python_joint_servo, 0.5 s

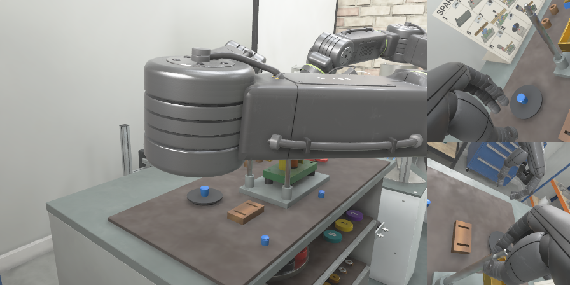R joints 104 41 -96 125 83 -51 29, 420 -8 190, 1 3 -100, 49 87 4, 1, tips 13 30 104, 13 50 105, 6 38 53, -9 36 47, -18 35 43. L joints 95 61 -90 126 69 -60 42, 481 151 175, 5 -3 -100, -87 49 -6, 24, tips 12 -21 105, 20 -58 105, 5 -57 105, -8 -34 55, -18 -33 50. Torso joints 717. Base. Camera 29 688 397, 64 -71 -29, -75 -67 0
right.servo_j([1.819, 0.719, -1.677, 2.181, 1.446, -0.890, 0.513])
right.gripper.move(0.001)
right.move_thumb(0.013, 0.030, 0.104)
right.move_index(0.013, 0.050, 0.105)
right.move_middle(0.006, 0.038, 0.053)
right.move_ring(-0.009, 0.036, 0.047)
right.move_little(-0.018, 0.035, 0.043)
left.servo_j([1.663, 1.070, -1.568, 2.201, 1.209, -1.051, 0.729])
left.gripper.move(0.024)
left.move_thumb(0.012, -0.021, 0.105)
left.move_index(0.020, -0.058, 0.105)
left.move_middle(0.005, -0.057, 0.105)
left.move_ring(-0.008, -0.034, 0.055)
left.move_little(-0.018, -0.033, 0.050)
torso.move(0.717)
base.move(0.000, 0.000, 0.000)

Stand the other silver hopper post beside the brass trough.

right.servo_j([1.785, 0.717, -1.697, 2.184, 1.394, -0.872, 0.527])
right.gripper.move(0.000)
right.move_thumb(0.014, 0.039, 0.101)
right.move_index(0.014, 0.042, 0.102)
right.move_little(-0.018, 0.034, 0.043)
left.servo_j([1.663, 1.069, -1.568, 2.199, 1.210, -1.050, 0.728])
left.move_thumb(0.013, -0.021, 0.105)
left.move_index(0.020, -0.057, 0.105)
